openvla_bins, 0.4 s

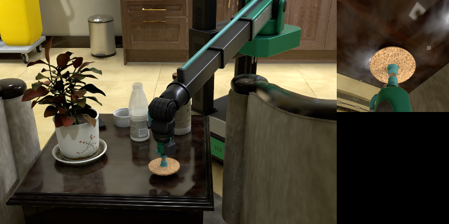R -14 169 1324, 2 91 42, 75 -29 59, 0. Camera 1202, -2 -91 -42

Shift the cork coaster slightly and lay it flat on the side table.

128 142 139 128 128 128 255
